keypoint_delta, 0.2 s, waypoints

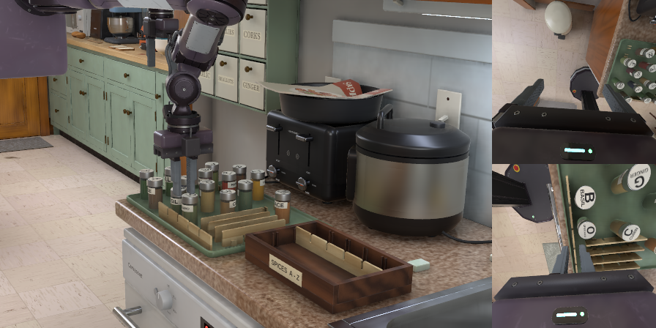R -120 425 1419, 0 100 0, 87 0 49, 19. L -217 235 1911, 0 100 0, 55 0 -83, 110. Base. Camera 527, 0 25 97, 100 -1 0

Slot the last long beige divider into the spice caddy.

R500506500 L500500500500500500500500500 B500500500
